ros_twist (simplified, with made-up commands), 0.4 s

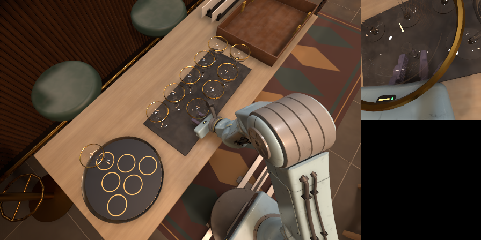R 552 -185 36, 84 -8 -53, -10 -100 -1, 28. Base. Camera 393 73 731, 28 -25 -93, -76 -65 -5

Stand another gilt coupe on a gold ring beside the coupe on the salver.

twist: {linear: {x: 0.010, y: 0.001, z: -0.002}, angular: {x: 0.00, y: 0.00, z: 0.00}}
gripper: {position: 0.028}
cmd_vel: {linear: {x: 0.000, y: 0.000}, angular: {z: 0.000}}
